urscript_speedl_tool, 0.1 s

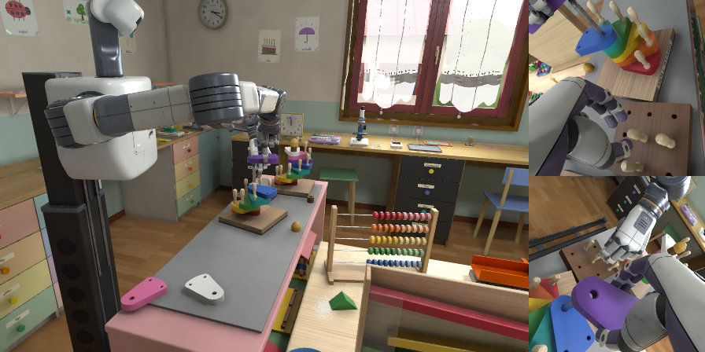R 3 286 1051, 5 100 0, -11 0 99, 51, tips 15 12 124, 23 77 125, 7 79 125, -10 42 56, -22 42 51. L -28 404 1233, 0 100 0, -21 0 98, 21, tips 15 -29 125, 24 -65 125, 6 -65 125, -10 -41 66, -22 -39 60. Base. Camera 1322, 0 32 95, 100 -1 0

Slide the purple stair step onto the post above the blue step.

speedl(in_tool([0.003, 0.005, 0.060, 0.00, 0.00, 0.00]), a=5) # right
rq_move(158) # right
set_thumb([0.000, 0.000, 0.000]) # right
set_index([0.000, 0.000, 0.000]) # right
set_middle([0.000, 0.000, 0.000]) # right
set_ring([0.000, 0.000, 0.000]) # right
set_little([0.000, 0.000, 0.000]) # right
speedl(in_tool([0.000, 0.000, 0.000, 0.00, 0.00, 0.00]), a=5) # left
rq_move(198) # left
set_thumb([0.000, 0.000, 0.000]) # left
set_index([0.000, 0.000, 0.000]) # left
set_middle([0.000, 0.000, 0.000]) # left
set_ring([0.000, 0.000, 0.000]) # left
set_little([0.000, 0.000, 0.000]) # left
set_base([0.000, 0.000, 0.00])
